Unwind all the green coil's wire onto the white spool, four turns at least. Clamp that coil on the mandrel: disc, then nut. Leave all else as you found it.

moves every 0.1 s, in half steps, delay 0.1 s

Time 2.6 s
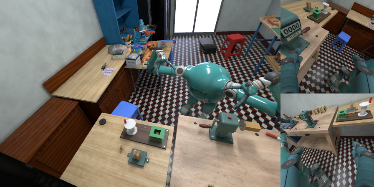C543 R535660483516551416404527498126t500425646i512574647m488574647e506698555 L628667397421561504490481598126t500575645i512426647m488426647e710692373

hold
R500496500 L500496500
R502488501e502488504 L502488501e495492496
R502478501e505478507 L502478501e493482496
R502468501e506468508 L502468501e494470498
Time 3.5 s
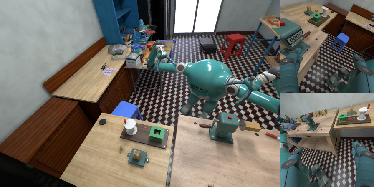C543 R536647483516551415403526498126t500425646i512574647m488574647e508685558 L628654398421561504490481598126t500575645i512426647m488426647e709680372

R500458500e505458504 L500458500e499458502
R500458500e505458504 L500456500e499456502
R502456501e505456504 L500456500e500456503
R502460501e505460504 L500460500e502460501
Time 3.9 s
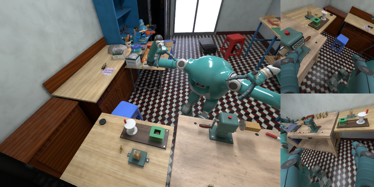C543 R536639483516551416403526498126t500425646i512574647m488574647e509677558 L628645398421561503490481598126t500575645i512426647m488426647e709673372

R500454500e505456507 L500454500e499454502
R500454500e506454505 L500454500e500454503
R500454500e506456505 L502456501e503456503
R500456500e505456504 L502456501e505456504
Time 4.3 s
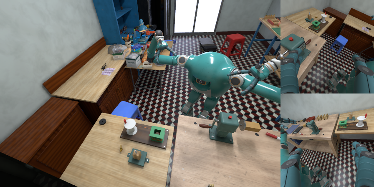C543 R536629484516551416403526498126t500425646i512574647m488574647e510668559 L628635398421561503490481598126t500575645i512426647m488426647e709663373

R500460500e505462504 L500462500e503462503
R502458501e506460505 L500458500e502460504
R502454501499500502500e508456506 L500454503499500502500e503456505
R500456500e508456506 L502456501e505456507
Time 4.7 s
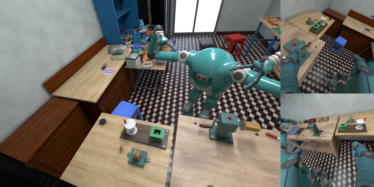C543 R536618484516551415403525497126t500425646i512574647m488574647e512656561 L628624398420560503490482598126t500575645i512426647m488426647e710652374

R500464500e508464506 L500466500e505464507
R500466500e509466508 L498466499e505464507
R498464499e512464507 L498464499e506460508
R497470497501500498500e514468509 L498470499501500498500e508466509
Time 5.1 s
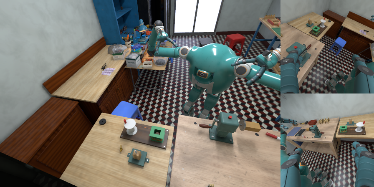C543 R536611484516551415403525497126t500425646i512574647m488574647e513649562 L628617398420560503490482598126t500575645i512426647m488426647e711646375

R497484497e512480507 L497484497e505478507
R495498496501502498500e508492506 L495496496501500498500e499492502
R495504496e502498504 L497502497e496500499
R500498500500500500500 L500498500e498500499
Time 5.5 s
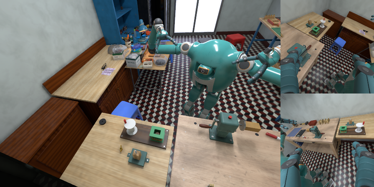C543 R535609483516552416404527498126t500425646i512574647m488574647e515645563 L627615397421561504490481598126t500575645i512426647m488426647e711641376

Le498500499
hold
hold
R500500500
hold
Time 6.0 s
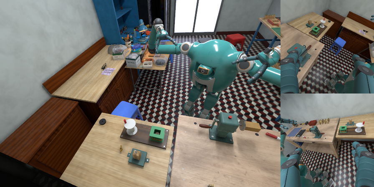C543 R535608483516551416404527498126t500425646i512574647m488574647e515645564 L627615397421561504490481598126t500575645i512426647m488426647e711641376

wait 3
R500498500
B501499501
B504496503
B508493507
B513489511
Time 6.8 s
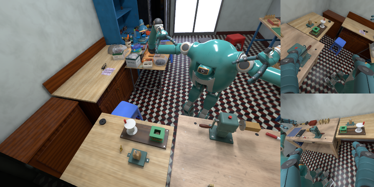C543 R535608483516551416404526497126t500425646i512574647m488574647e514645563 L627615397421561504490481598126t500575645i512426647m488426647e710641376

B517485514
B521482517
B525479521
L498500499 B528476524
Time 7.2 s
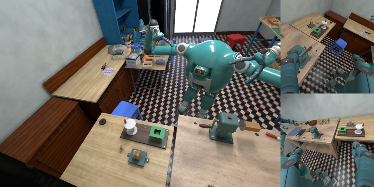C543 R525608477520551417404526493126t500425646i512574647m488574647e498645555 L621615396421561500485481597126t500575645i512426647m488426647e705641380

B531473526
B534470528
B536469530
B538467532
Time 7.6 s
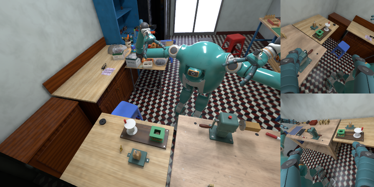C543 R511608468526551418405526486126t500425646i512574647m488574647e481645545 L613615394421561494478481596126t500575645i512426647m488426647e698641383

B541465534
B542464535
B543464535
B544464536
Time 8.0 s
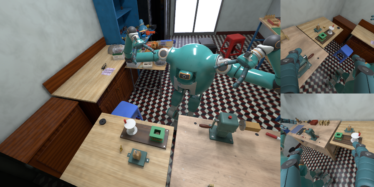C543 R491608453534551421407526476126t500425646i512574647m488574647e454645528 L600615391422561486468481593126t500575645i512426647m488426647e686641388

B544463537
B543463536
B543463536
B542465535
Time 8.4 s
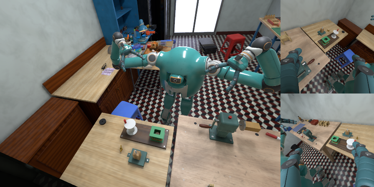C543 R470608433544551426410527465126t500425646i512574647m488574647e421645499 L586615384424561477457481588126t500575645i512426647m488426647e670641393

B541466533
B539467532
B536469530
B533472528
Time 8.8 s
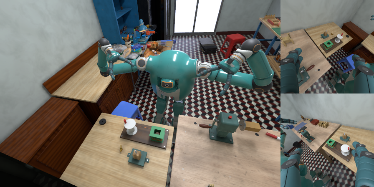C543 R457608417550551431414527457126t500425646i512574647m488574647e405645481 L576615378427561470449481584126t500575645i512426647m488426647e661641395

B530474525
B527477522
B523480520
B519483517
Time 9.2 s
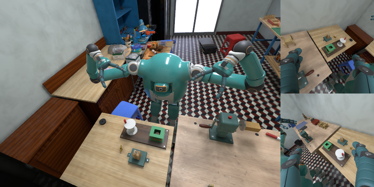C543 R445608400556551435418527450126t500425646i512574647m488574647e386645458 L568615372430561464442481580126t500575645i512426647m488426647e650641396

B516486513
B512489510
B507493506
B503497503
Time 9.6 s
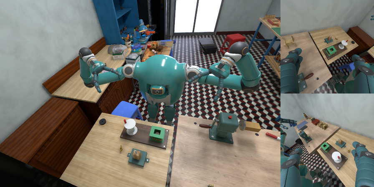C543 R440608392559551437420527447126t500425646i512574647m488574647e381645450 L564615369431561461439481577126t500575645i512426647m488426647e646641396

hold
hold
hold
hold
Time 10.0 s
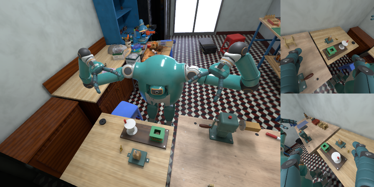C543 R441608392559551437420526447126t500425646i512574647m488574647e380645450 L564615369431561461439481577126t500575645i512426647m488426647e646641396

hold
hold
hold
hold
Le490510481
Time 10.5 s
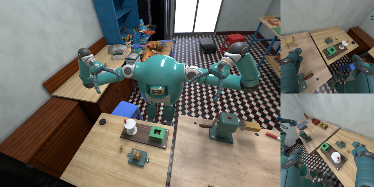C543 R440608392559551437420526447126t500425646i512574647m488574647e380645450 L564615369431561461439481577126t500575645i512426647m488426647e646641396

Le480512468
Le478516464
Le477512465
Le475514464
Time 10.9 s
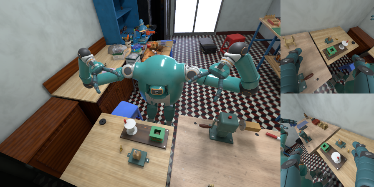C543 R440608392559551437420526447126t500425646i512574647m488574647e380645450 L564615369431561461439481577126t500575645i512426647m488426647e643643391

R493504499 L493500499498502499500
R483510499500502503500 L484500497495504496500
R466524498499504507500 L470500496489510491500
R447536495500508510500 L454502493485516487500e502466501
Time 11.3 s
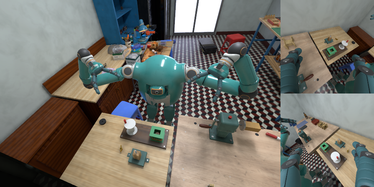C543 R438610392557552437419525447126t500425646i512574647m488574647e380647450 L562615369431561461441484579126t500575645i512426647m488426647e639642386

R432546491500510513500e500538526 L439504489481520485500
R422550491499510514500e497534544 L429504486480522484500
R419554491500510516500e498532553 L423504486477522484500
R419554491500510516500e499526556 L419506488479524485500
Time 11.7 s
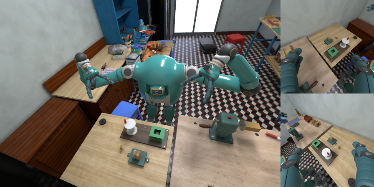C543 R425619391549556433414518452126t500425646i512574647m488574647e380654456 L550615367433564462451500587126t500575645i512426647m488426647e639634385

R419552491499510517500e500522554 L418508490479524485500
R419556491500510516500e501520552 L414516492479524485500
R424550492500510516500e504520539 L410518496477524484500
R431546493500510516500 L411524502478526482500
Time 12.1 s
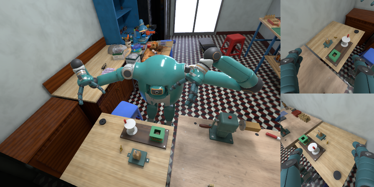C543 R407631389537561430409508458126t500425646i512574647m488574647e380659467 L533618364434566463468519593126t500575645i512426647m488426647e630625377

R448534494500508510500 L414528504480526484500
R467524496501504506500 L417532507479524485500
R483512499 L420532512479524485500
L422534516479526485500
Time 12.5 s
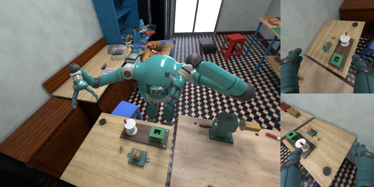C543 R395639388529564429407501463126t500425646i512574647m488574647e382663471 L514624365436568465489537592126t500575645i512426647m488426647e611623364

L426534517479526485500
L430534520480526484500
L434532521481524485500
L440532520481524485500
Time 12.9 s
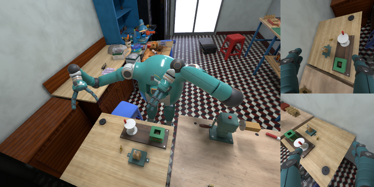C543 R394640388528564429407500463126t500425646i512574647m488574647e382664471 L495632370438571466515553584126t500575645i512426647m488426647e589622356

L439534518481526485500
L435534514480526486500
L428534509480528486500
L427534505481528485500
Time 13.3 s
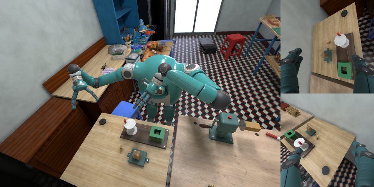C543 R394640388528564429407500463126t500425646i512574647m488574647e382664471 L483639373440573467533560572126t500575645i512426647m488426647e578622355

L425534503481526485500
L425534503481526485500
L428534503482526488500
L429534504482526488500
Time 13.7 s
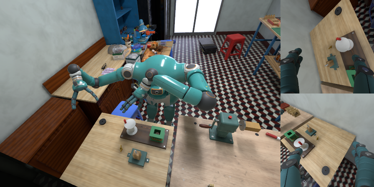C543 R394640388528564429407500463126t500425646i512574647m488574647e382664471 L467646374442575469554564555126t500575645i512426647m488426647e562623355

L441536503486522489500
L458538501491516492500
L476534501493510496500
L490526500
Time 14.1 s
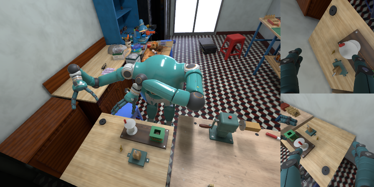C543 R394640388528564429407500463126t500425646i512574647m488574647e382664471 L454654375443577470567564538126t500575645i512426647m488426647e552624357

L497518500
L500510500
L500504500
L500502500
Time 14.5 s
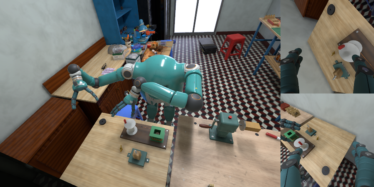C543 R394640388528564429407500463126t500425646i512574647m488574647e382664471 L453658375443576470568565535126t500575645i512426647m488426647e551626357

hold
hold
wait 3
L496508502
L490516502
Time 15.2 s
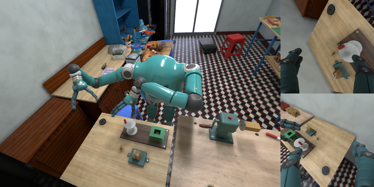C543 R394640388528564429407500463126t500425646i512574647m488574647e382664471 L452659375443576470567565536126t500575645i512426647m488426647e550627358

L479526506
L468530510
L455528507
L447522495
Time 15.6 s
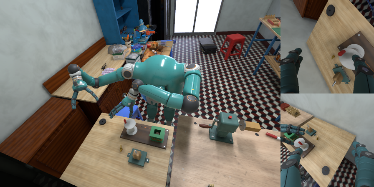C543 R394640388528564429407500463126t500425646i512574647m488574647e382664471 L446665377443576470568564536126t500575645i512426647m488426647e544630359

L447514470
L457508445
L487504427
L521500417
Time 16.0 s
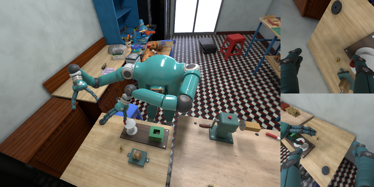C543 R394640388528564429407500463126t500425646i512574647m488574647e382664471 L437667369443577470568564536126t500576645i512426647m488426647e540631361

L560500433t500498501
L585500466e584512473
L588500512e575510478
L574500555
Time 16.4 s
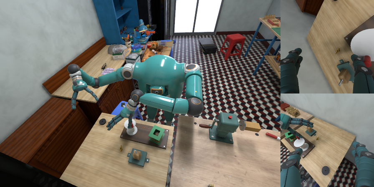C543 R394640388528564429407500463126t500425646i512574647m488574647e382664471 L450667358443576469567565536126t500572647i512426647m488426647e552633357

L531502585501502498500t500503498
L488498591t500503498
L445500574t500503499
L417500541
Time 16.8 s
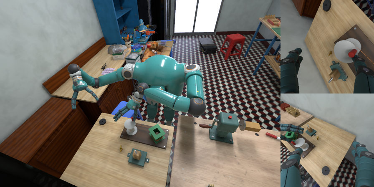C543 R394639388528564429407500463126t500425646i512574647m488574647e382664471 L452667376443577470568564535126t500577644i512426647m488426647e549631357

L413500493
L424500451
L463500418t500495502
L503500407t500494503
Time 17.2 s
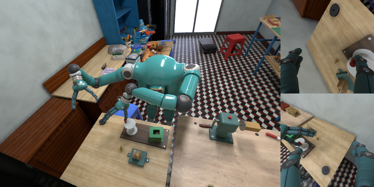C543 R394640388528564429407500463126t500425646i512574647m488574647e382664471 L437667369444577471568564536126t500579644i512426647m488426647e540631361

L548500423t500494502
L579500448t500495502
L590502494t500497501
L582502539e564506485
